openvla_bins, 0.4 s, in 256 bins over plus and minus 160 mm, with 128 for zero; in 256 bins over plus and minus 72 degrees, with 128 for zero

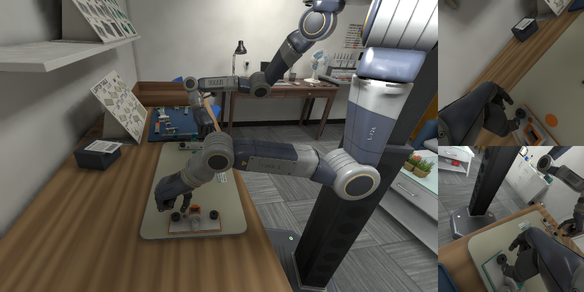R -57 -40 915, -6 85 52, 55 46 -70, 18, tips 15 24 124, 15 70 126, 6 44 72, -10 40 66, -22 40 59. L -122 169 551, -5 86 51, 99 12 -10, 17, tips 15 -24 124, 15 -70 126, 6 -44 74, -10 -41 66, -21 -39 59. Base. Camera 1298, 5 -86 -51

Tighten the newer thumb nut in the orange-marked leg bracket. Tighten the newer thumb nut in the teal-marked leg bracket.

128 125 126 129 92 107 47 128 128 128 128 128 128 128 128 129 128 128 128 129 128 129 128 125 126 130 105 115 48 128 128 128 128 128 128 128 128 128 128 128 128 128 128 128 128 128 128
